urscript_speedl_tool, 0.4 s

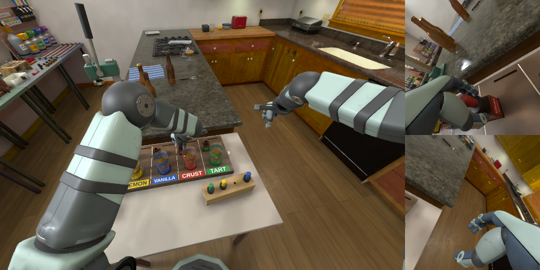R 257 390 457, 0 100 0, 22 0 98, 46, tips 12 10 104, 20 68 106, 6 68 106, -9 34 55. L -105 555 477, 0 100 0, 59 0 -81, 36, tips 13 -15 104, 20 -64 106, 5 -64 105, -8 -34 55. Base. Camera 641, 0 71 70, 100 0 0

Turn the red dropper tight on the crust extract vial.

speedl(in_tool([-0.001, 0.000, 0.000, 0.00, 0.00, 0.00]), a=5) # right
rq_move(110) # right
set_thumb([0.000, 0.000, 0.000]) # right
set_index([0.000, 0.000, 0.000]) # right
set_middle([0.000, 0.000, 0.000]) # right
set_ring([0.000, 0.000, 0.000]) # right
speedl(in_tool([0.000, 0.000, 0.000, 0.00, 0.01, -0.87]), a=5) # left
rq_move(182) # left
set_thumb([0.000, -0.013, 0.000]) # left
set_index([0.000, 0.017, 0.000]) # left
set_middle([0.000, 0.016, 0.000]) # left
set_ring([0.000, 0.000, 0.000]) # left
set_base([0.000, 0.000, 0.000])
